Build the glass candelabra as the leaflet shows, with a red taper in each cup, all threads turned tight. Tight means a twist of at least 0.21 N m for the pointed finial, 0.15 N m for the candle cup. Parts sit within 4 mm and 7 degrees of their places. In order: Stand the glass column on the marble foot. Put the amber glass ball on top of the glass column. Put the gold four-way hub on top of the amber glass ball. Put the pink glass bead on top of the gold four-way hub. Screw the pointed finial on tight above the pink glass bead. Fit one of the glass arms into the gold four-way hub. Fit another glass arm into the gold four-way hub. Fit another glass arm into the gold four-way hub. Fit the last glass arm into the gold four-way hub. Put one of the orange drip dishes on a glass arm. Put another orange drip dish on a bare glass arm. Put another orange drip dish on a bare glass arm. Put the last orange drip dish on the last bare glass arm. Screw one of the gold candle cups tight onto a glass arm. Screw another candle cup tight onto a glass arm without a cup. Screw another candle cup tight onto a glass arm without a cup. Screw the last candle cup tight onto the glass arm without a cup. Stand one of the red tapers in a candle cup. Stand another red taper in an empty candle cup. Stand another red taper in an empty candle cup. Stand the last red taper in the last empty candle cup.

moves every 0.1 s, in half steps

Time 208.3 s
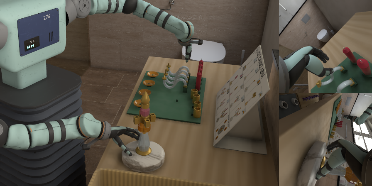C529 R499695509574558467545492589079t503494603i513587604m503585605e398651463 L563675663504600500478501402026t512480604i520441605m506441605e489610665

L498494496
hold
hold
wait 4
L501512497
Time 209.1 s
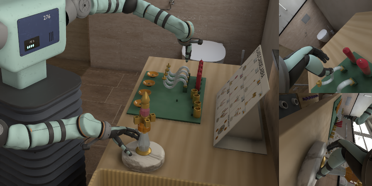C529 R499695509574558467545492589079t503494603i513587604m503585605e398651463 L563675663504600500478501402026t512480604i520441605m506441605e489609665

L502526495501500502500
L500538496
L499542498
L499536498
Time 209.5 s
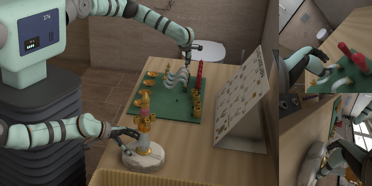C529 R499695509574558467545493589079t503494603i513587604m503585605e398651463 L563683663503600500478501402026t512480604i520441605m506441605e489615663

L499526498
L499514498
hold
hold
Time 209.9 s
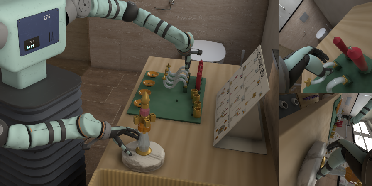C529 R499695509574558467545492589079t503494603i513587604m503585605e398651463 L563687662504600500478501402026t512480604i520441605m506441605e490618662

Lt500498500i500503500m500502500
Lt500496500i500505500m500505500
Li500505500
Lt500496500i500505500m500505500
Lt500497500i500505500m500505500
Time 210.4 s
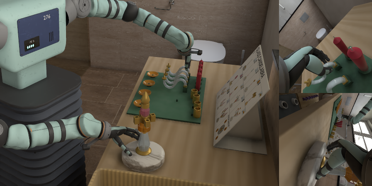C529 R499695509574558467545492589079t503494603i513587604m503585605e398651463 L563687662504600500478501402017t513476604i520447605m506446605e490618662

Lt500497500i500505500m500505500
Lt500497500i500506500m500505500
Lt500497500i500506500m500505500
Lt500496500i500501500m500505500
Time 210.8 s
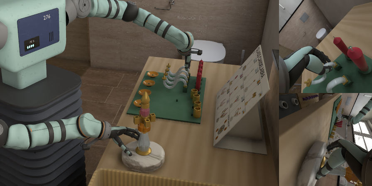C529 R499695509574558467545492589079t503494603i513587604m503585605e398651463 L563687663504600500478501402009t513474604i520452606m506452605e490618662

Lt500501500m500505500
Lt500497499i499504499m500501499
Lt501492498i499507498m499503498
Lt501490498i499507498
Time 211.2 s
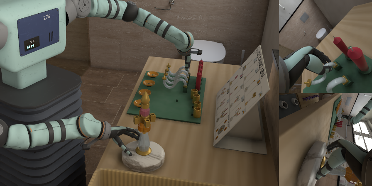C529 R499695509574558467545492589079t503494603i513587604m503585605e398651463 L563687663504600500478501402007t513473604i520453606m506454605e489618662

hold
Lt501491497m500503498
hold
hold
L499490498m500504498
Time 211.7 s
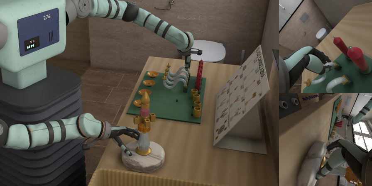C529 R499695509574558467545492589079t503494603i513587604m503585605e398651463 L563687662504600500478501402006t513473604i520453606m505454605e490618662

L499484498i499507497
L499482498t501490497
L499482498
L499480498i498506498
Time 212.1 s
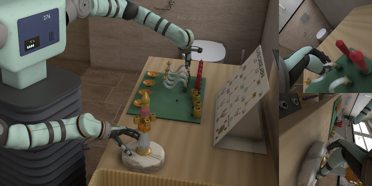C529 R499695509574558467545492589079t503494603i513587604m503585605e398651463 L563684662504600500478501402006t513473604i521454605m506454605e489616663

L499480498t501488497i498507498
L499482498m499505498
L499482498t502488496
L499478498m499505497
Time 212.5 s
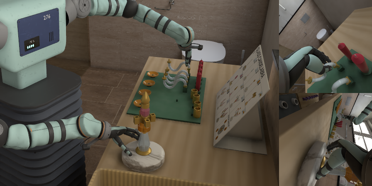C529 R499695509574558467545492589079t503494603i513587604m503585605e398651463 L563681662504600500478501402006t512472604i521454606m505454606e489614663

L500470500
L498456501
L497442499
L499424498
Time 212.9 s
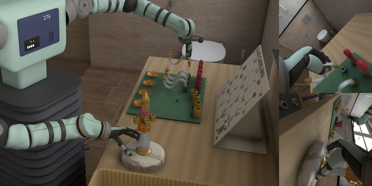C529 R499695509574558467545492589079t503494603i513587604m503585605e398651463 L563670663504600500478501402006t512472604i521454606m505454605e489608665

L501408497
L500400491499502503500
L501396484499508503500
L504400473501520502500
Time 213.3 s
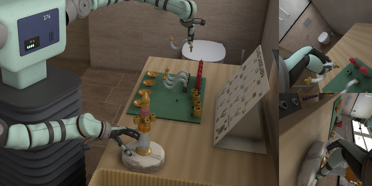C529 R499695509574558467545492589079t503494603i513587604m503585605e398651463 L563649660503600500473501404006t512472604i521454606m505454605e488595667

L508410458501530502500
L508430451501534502500
L509450448500536500500
L509460448500536500500
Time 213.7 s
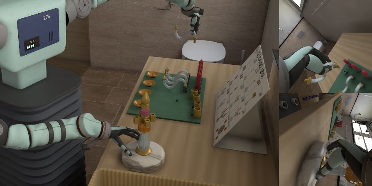C529 R499695509574558467545493589079t503494603i513587604m503585605e398651463 L565635650503600500449501414006t512472604i521454606m505454605e487586667

L509462448501536502500
L509460448499538503500i498508497
L508462446498538501500
L511460447500536500500
